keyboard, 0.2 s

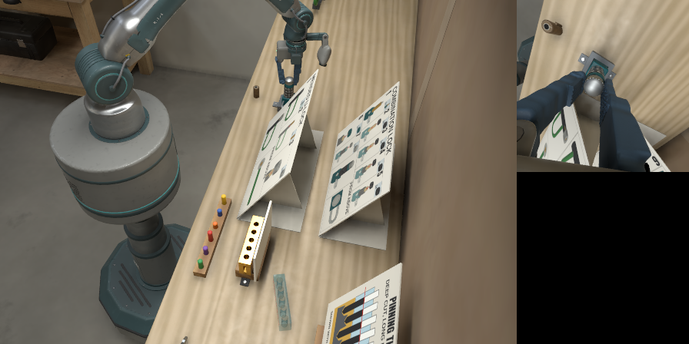R 109 1075 1296, 0 100 0, 100 0 1, 28. Base. Camera 1200, -1 77 64, 100 1 0

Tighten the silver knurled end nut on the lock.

> s2 e6 x28
